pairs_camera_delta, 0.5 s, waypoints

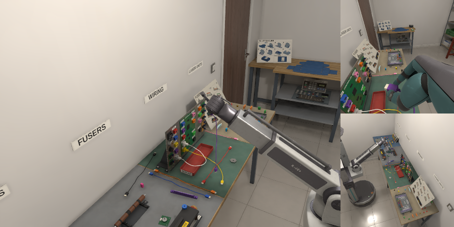R 222 0 1401, -32 44 84, 82 -32 48, 0, tips 18 34 122, 16 60 122, 7 33 71, -8 29 64, -17 31 57. Base. Camera 1964, -6 -88 -47

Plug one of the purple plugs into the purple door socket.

position x=-40 y=+42 z=-39 rotation rx=+0.4 ry=+8.9 rz=+5.0 grip=+1 thumb thumb_x=+1 thumb_y=+14 thumb_z=-5 index index_x=+2 index_y=-15 index_z=-5 middle middle_x=+0 middle_y=+0 middle_z=-1 ring ring_x=+0 ring_y=+0 ring_z=+0 little little_x=+1 little_y=+0 little_z=+0 | base forward=+0 left=+0 turn_left=+0.0
